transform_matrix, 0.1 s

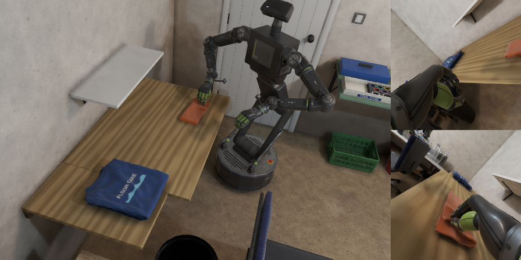R 420 -150 37, 37 22 -90, 77 46 43, 0, tips 15 42 125, 21 51 126, 3 48 126, -13 47 122, -28 49 109. L 479 240 138, 42 -11 -90, -87 23 -44, 36, tips 15 -21 124, 21 -72 125, 4 -72 125, -12 -73 122, -28 -75 109. Base. Camera 1652 1171 1327, -51 -57 -65, -78 62 7
right matrix: -0.513 0.773 0.373 0.420 0.858 0.465 0.218 -0.150 -0.005 0.432 -0.902 0.037; gripper: 0.000; thumb: 0.015 0.042 0.125; index: 0.021 0.051 0.126; middle: 0.003 0.048 0.126; ring: -0.013 0.047 0.122; little: -0.028 0.049 0.109
left matrix: -0.261 -0.868 0.422 0.479 -0.965 0.235 -0.113 0.240 -0.001 -0.437 -0.899 0.138; gripper: 0.036; thumb: 0.015 -0.021 0.124; index: 0.021 -0.072 0.125; middle: 0.004 -0.072 0.125; ring: -0.012 -0.073 0.122; little: -0.028 -0.075 0.109
base: 0.000 0.000 0.000

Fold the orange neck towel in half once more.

right matrix: -0.513 0.771 0.378 0.419 0.858 0.464 0.218 -0.151 -0.007 0.437 -0.900 0.037; thumb: 0.022 0.087 0.096; index: 0.019 0.026 0.113; middle: 0.005 0.034 0.118; ring: -0.012 0.047 0.122
left matrix: -0.261 -0.868 0.422 0.479 -0.965 0.234 -0.114 0.240 0.000 -0.438 -0.899 0.138; thumb: 0.015 -0.022 0.124; little: -0.027 -0.075 0.109
